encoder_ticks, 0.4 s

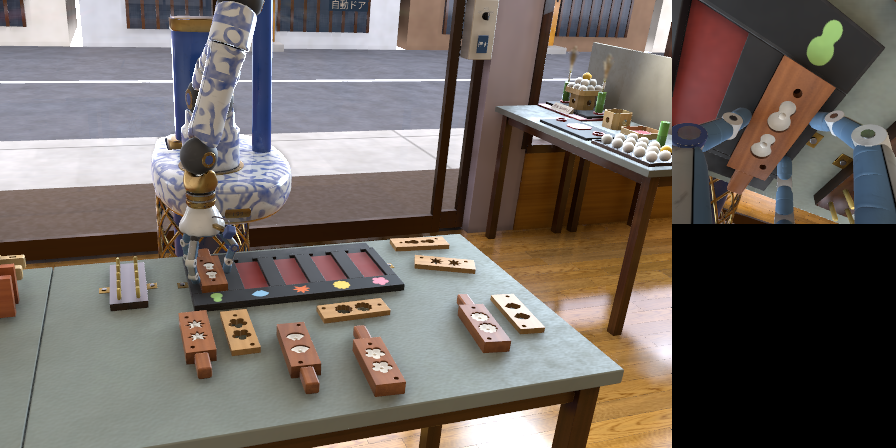R joints -13 37 -27 135 56 20 26, 370 -60 34, -1 2 -100, 0 -100 -2, 66, tips 0 -47 147, 33 20 146, -33 20 146. Torso joints 576. Base. Camera 1653 -206 664, -88 30 -37, 30 95 5
1900,2472,1741,3580,2686,2279,2348,66,0,-47,147,33,20,146,-33,20,146,576,0,0,2048

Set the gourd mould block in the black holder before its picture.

1789,2467,1645,3510,2590,2380,2493,85,0,-52,147,43,25,146,-43,25,146,576,0,0,2048
